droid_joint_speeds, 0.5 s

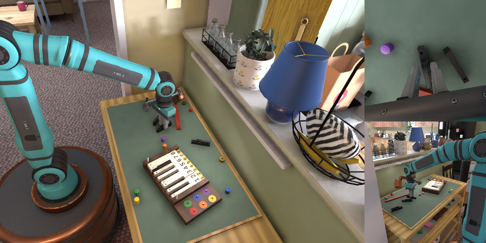R joints -34 -2 120 0 63 -26, 501 294 41, -1 0 -100, -86 51 0, 21. Camera 805 -502 863, -19 70 -68, 95 31 5

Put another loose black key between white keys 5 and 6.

[0.00, 0.00, 0.00, 0.00, 0.00, 0.00, 0.90]
